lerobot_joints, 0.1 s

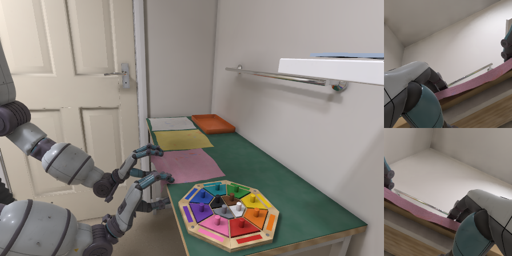R joints 7 2 -12 55 3 72 -1, 573 -96 705, 98 18 -3, 4 0 100, 67, tips 21 15 153, 30 103 155, 6 103 155. L joints 7 4 -16 56 7 71 -3, 575 99 705, 99 -17 -4, -4 1 -100, 67, tips 21 -16 154, 30 -103 155, 6 -104 155. Torso joints 559. Base. Camera 466 -705 1128, 28 91 -31, 96 -29 3
{"right_j1.pos": 7.1, "right_j2.pos": 2.0, "right_j3.pos": -12.5, "right_j4.pos": 55.3, "right_j5.pos": 3.2, "right_j6.pos": 72.1, "right_j7.pos": -0.7, "right_grip.pos": 56, "right_thumb_x.pos": 21.2, "right_thumb_y.pos": 15.5, "right_thumb_z.pos": 152.7, "right_index_x.pos": 29.7, "right_index_y.pos": 102.9, "right_index_z.pos": 154.7, "right_middle_x.pos": 5.9, "right_middle_y.pos": 103.0, "right_middle_z.pos": 154.9, "left_j1.pos": 7.3, "left_j2.pos": 3.7, "left_j3.pos": -15.6, "left_j4.pos": 55.8, "left_j5.pos": 7.2, "left_j6.pos": 71.4, "left_j7.pos": -3.3, "left_grip.pos": 57, "left_thumb_x.pos": 21.2, "left_thumb_y.pos": -15.7, "left_thumb_z.pos": 153.5, "left_index_x.pos": 29.9, "left_index_y.pos": -103.2, "left_index_z.pos": 154.9, "left_middle_x.pos": 5.7, "left_middle_y.pos": -103.6, "left_middle_z.pos": 155.0, "t1.pos": 559.3, "forward.pos": 0.0, "left.pos": 0.0, "turn_left.pos": 0.0}

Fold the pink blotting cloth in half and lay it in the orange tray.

{"right_j1.pos": 6.2, "right_j2.pos": 2.1, "right_j3.pos": -12.5, "right_j4.pos": 56.4, "right_j5.pos": 3.1, "right_j6.pos": 72.0, "right_j7.pos": -0.8, "right_grip.pos": 44, "right_thumb_x.pos": 21.3, "right_thumb_y.pos": 15.6, "right_thumb_z.pos": 152.7, "right_index_x.pos": 29.7, "right_index_y.pos": 98.1, "right_index_z.pos": 154.6, "right_middle_x.pos": 5.9, "right_middle_y.pos": 96.5, "right_middle_z.pos": 153.9, "left_j1.pos": 6.5, "left_j2.pos": 3.8, "left_j3.pos": -15.6, "left_j4.pos": 56.7, "left_j5.pos": 7.1, "left_j6.pos": 71.6, "left_j7.pos": -3.5, "left_grip.pos": 44, "left_thumb_x.pos": 21.3, "left_thumb_y.pos": -16.3, "left_thumb_z.pos": 153.6, "left_index_x.pos": 29.9, "left_index_y.pos": -95.7, "left_index_z.pos": 153.9, "left_middle_x.pos": 5.7, "left_middle_y.pos": -96.1, "left_middle_z.pos": 153.5, "t1.pos": 558.3, "forward.pos": 0.0, "left.pos": 0.0, "turn_left.pos": 0.0}
